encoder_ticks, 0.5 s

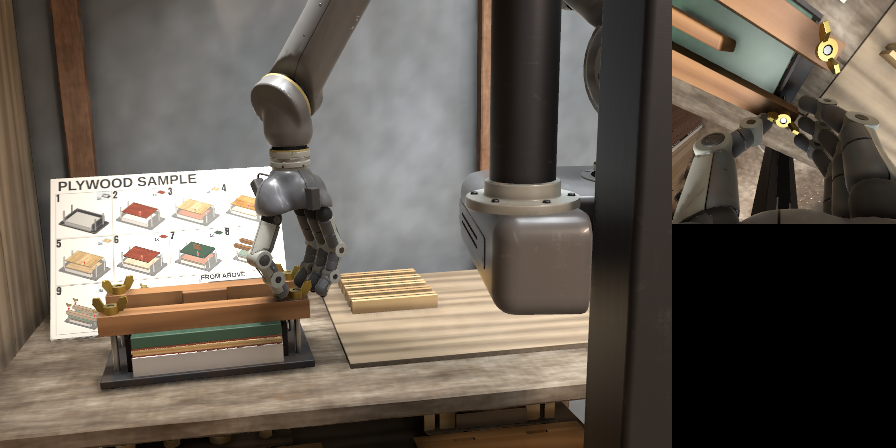R joints -36 41 17 107 -30 41 105, 404 402 952, 0 0 -100, 63 -77 0, 34, tips 0 -28 175, 30 27 178, 0 30 178, -30 27 178. Torso joints 874. Base. Camera -628 271 1265, 98 6 -21, 6 -100 -3
1638,2512,2239,3262,1711,2514,3239,34,0,-28,175,30,27,178,0,30,178,-30,27,178,874,0,0,2048

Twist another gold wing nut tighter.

1676,2478,2286,3261,1683,2566,3075,36,0,-31,176,30,28,178,0,28,179,-30,29,178,874,0,0,2049
